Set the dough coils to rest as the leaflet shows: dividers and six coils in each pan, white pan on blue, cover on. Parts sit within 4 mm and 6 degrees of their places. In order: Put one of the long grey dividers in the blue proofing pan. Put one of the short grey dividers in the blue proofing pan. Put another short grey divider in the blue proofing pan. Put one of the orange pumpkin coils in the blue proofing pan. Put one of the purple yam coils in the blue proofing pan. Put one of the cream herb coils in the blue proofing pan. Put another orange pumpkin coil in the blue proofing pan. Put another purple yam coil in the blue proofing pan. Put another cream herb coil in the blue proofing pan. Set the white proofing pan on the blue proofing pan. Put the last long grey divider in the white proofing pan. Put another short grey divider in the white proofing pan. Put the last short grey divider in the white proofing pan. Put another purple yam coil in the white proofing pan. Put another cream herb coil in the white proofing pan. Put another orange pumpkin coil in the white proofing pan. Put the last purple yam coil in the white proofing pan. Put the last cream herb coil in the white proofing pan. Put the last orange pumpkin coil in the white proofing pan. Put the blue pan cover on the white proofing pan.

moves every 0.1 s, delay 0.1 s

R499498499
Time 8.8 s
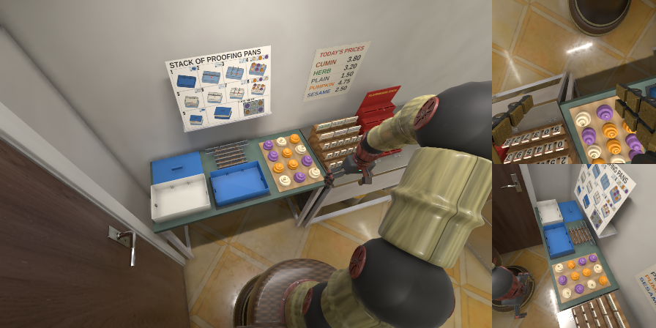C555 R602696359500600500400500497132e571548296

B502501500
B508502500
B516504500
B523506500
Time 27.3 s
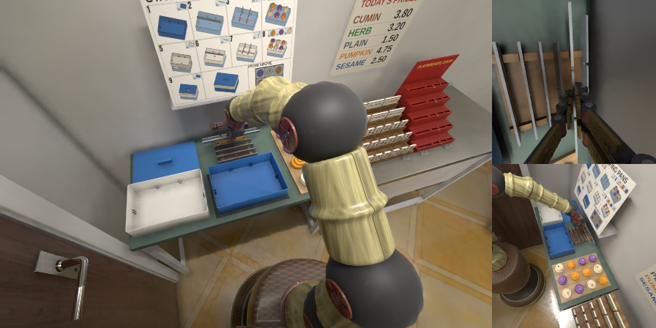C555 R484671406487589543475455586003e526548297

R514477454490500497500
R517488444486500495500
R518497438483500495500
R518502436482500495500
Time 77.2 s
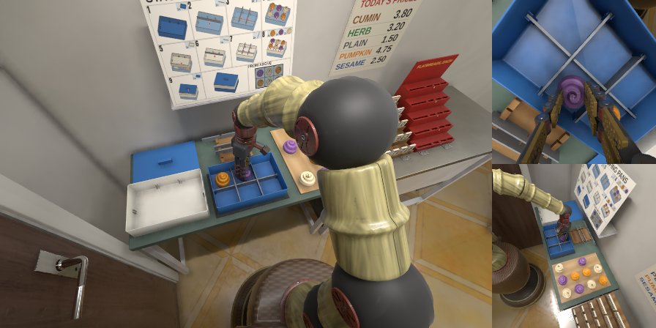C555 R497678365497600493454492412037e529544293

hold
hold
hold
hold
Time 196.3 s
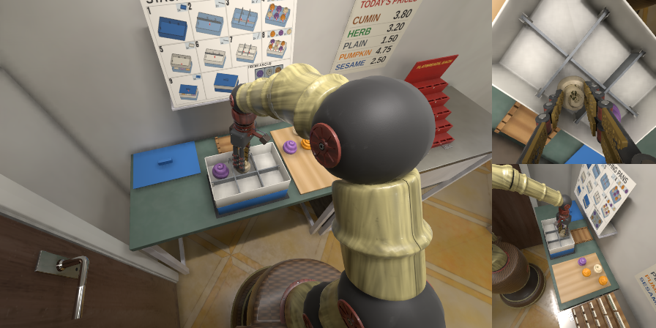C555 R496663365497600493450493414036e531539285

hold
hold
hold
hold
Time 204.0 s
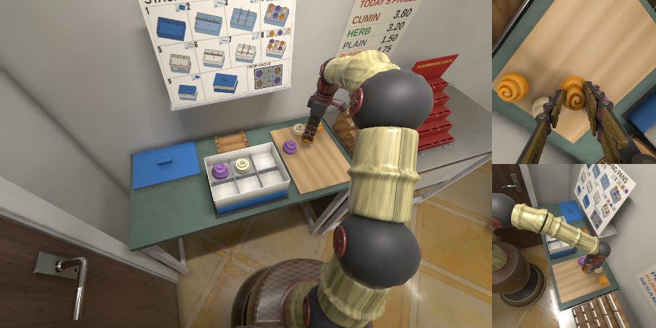C555 R568665406497600494453493412037e556554313

R459469472
R456471470
R455473469
R455476469
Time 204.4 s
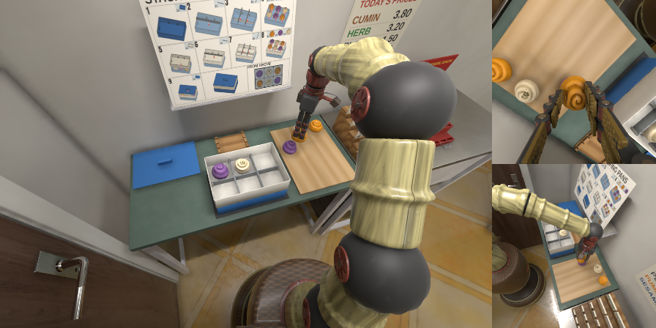C555 R552652395497600494453494412037e549544301

R454483468
R453491467
R454497468
R458500471
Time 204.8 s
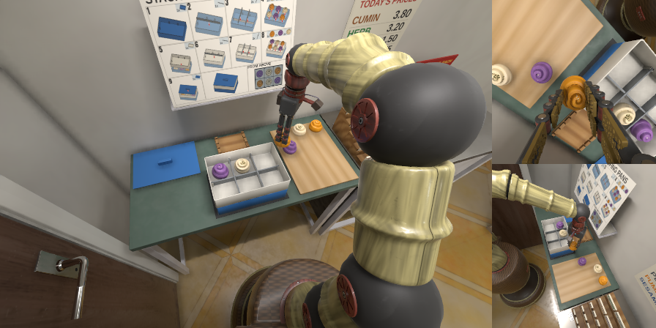C555 R532645382498600494453494412037e543537288

R468501477
R479501484
R490500492
hold
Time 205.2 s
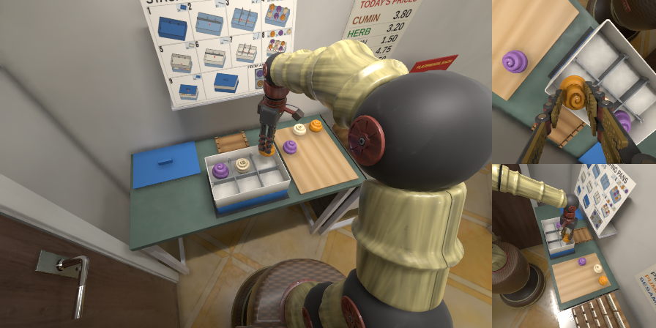C555 R518646372498600494453494412037e540535281

hold
R501498499
hold
hold
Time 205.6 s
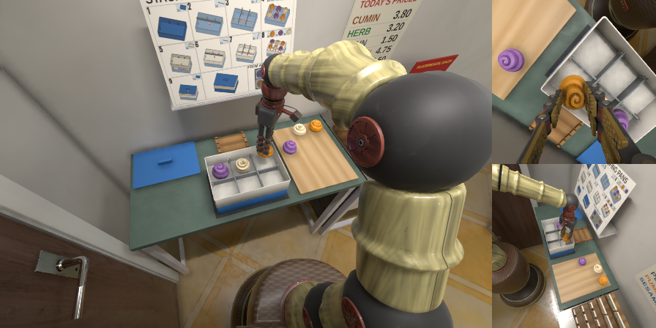C555 R517646371497600494453493412037e539535281

hold
R502498499
hold
hold
hold
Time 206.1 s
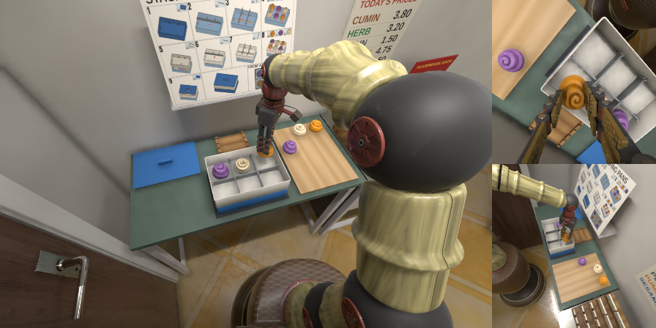C555 R517646371497600493453493412037e539535281

hold
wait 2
R502509498501500500500
R502520498502500500500
R502529498
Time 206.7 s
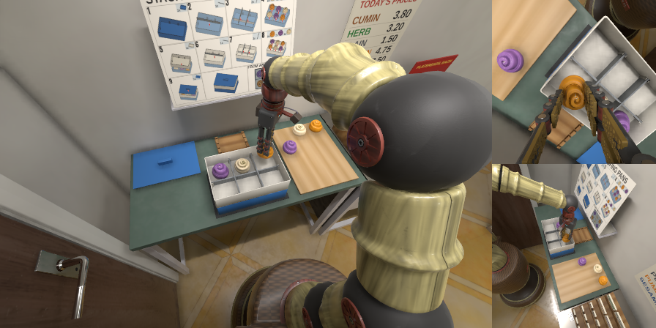C555 R518649371497600494453494412037e539535281

R501530499502500499500
R501526499
R501518499501500500532
R501508499
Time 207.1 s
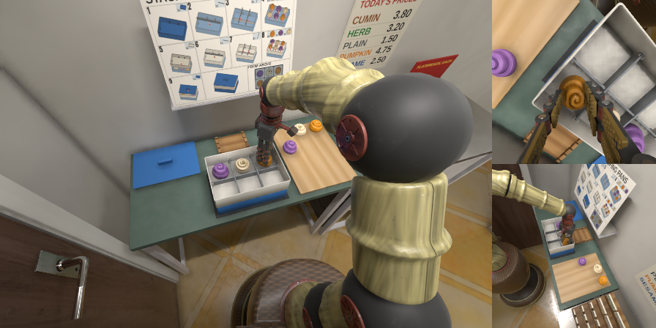C555 R518661371498600496453496412037e538538285

R501501499
hold
hold
hold
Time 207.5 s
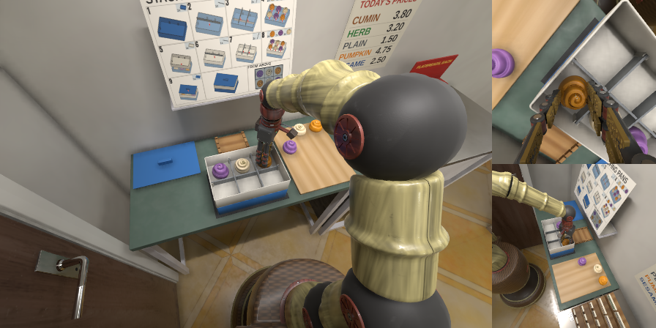C555 R518663371498600496453496412050e538539286

hold
hold
hold
hold
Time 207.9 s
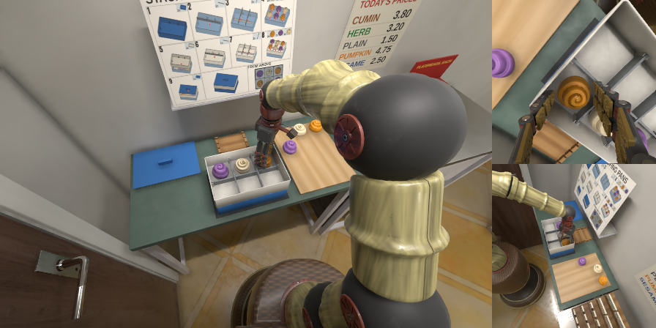C555 R518663371498600496453496412069e538539286

R501498499
R501495499
R501492499
R501488499
R501486499
R501485499
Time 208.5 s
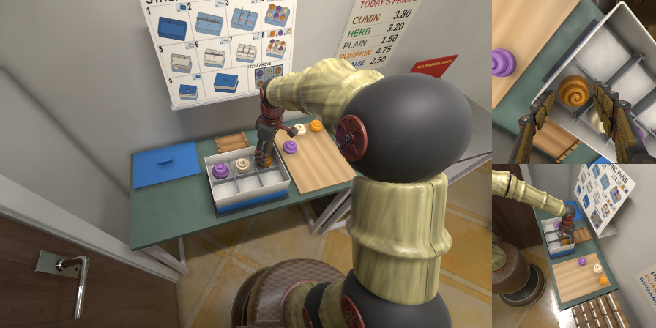C555 R518660371498600496453496412069e538538285

R501486499
R501491499
R501496499
hold
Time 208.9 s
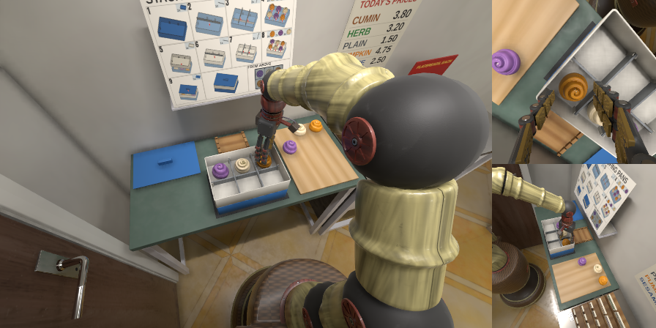C555 R518655371498600496453496412069e539537283

hold
R502486500500501500500
R505474503500503500500
R517473514500512501500
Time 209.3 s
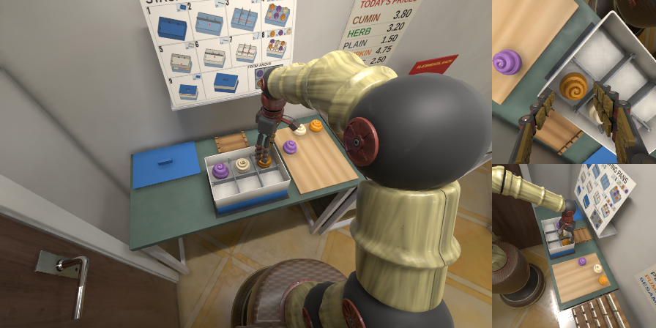C555 R518652371498600496452496413069e539536282

R531482526500521501500
R540497536499526501500
R542512538499528500500
R538528534500527500500
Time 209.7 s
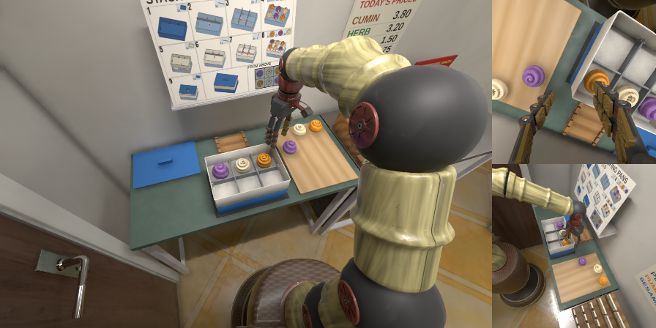C555 R531647384495600496427494432069e542537288

R534536529500524500500
R530540525500521500500
R527539523501518500500
R520531517501513500500
